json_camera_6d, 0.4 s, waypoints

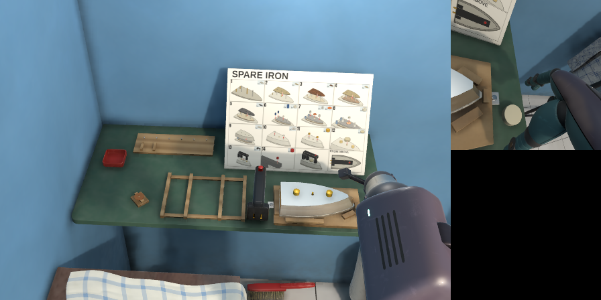R 419 161 1489, 3 71 70, 57 -59 58, 96, tips 15 -12 123, 23 105 125, 6 106 125, -10 40 66, -21 39 59. Base. Camera 2014, 0 -74 -67
{"arm": {"position": [0.419, 0.161, 1.489], "rotation": [-0.824, -0.383, 0.417, 0.566, -0.590, 0.576], "gripper": 0.096, "thumb": [0.015, -0.012, 0.123], "index": [0.023, 0.105, 0.125], "middle": [0.006, 0.106, 0.125], "ring": [-0.010, 0.040, 0.066], "little": [-0.021, 0.039, 0.059]}, "base": [0.000, 0.000, 0.000]}

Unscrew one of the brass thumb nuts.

{"arm": {"position": [0.416, 0.149, 1.478], "rotation": [-0.814, -0.392, 0.428, 0.580, -0.583, 0.569], "gripper": 0.089, "thumb": [0.015, 0.000, 0.124], "index": [0.023, 0.092, 0.125], "middle": [0.006, 0.093, 0.125], "ring": [-0.010, 0.040, 0.066], "little": [-0.021, 0.039, 0.059]}, "base": [0.000, 0.000, 0.000]}
